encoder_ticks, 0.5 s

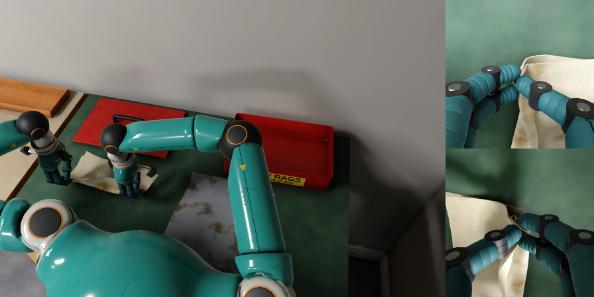R joints 145 11 -86 87 -73 78 97, 344 203 46, 8 2 -100, -99 -13 -8, 0, tips 0 -7 143, 12 7 146, -12 5 147. L joints 131 134 -96 139 -81 85 40, 316 415 45, 9 2 -100, 99 13 9, 0, tips 0 5 143, 12 -7 146, -12 -8 146. Torso joints 336. Base. Camera -151 -229 924, 62 21 -75, 33 -94 1
3697,2171,1069,3037,1217,2933,3155,0,0,-7,143,12,7,146,-12,5,147,3538,3569,960,3632,1128,3021,2504,0,0,5,143,12,-7,146,-12,-8,146,336,0,0,2048

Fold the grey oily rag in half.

3690,2167,1067,3045,1218,2927,3163,38,0,-28,146,12,27,147,-12,26,147,3527,3576,949,3637,1128,3011,2497,37,0,28,145,12,-27,147,-12,-27,147,337,0,0,2048
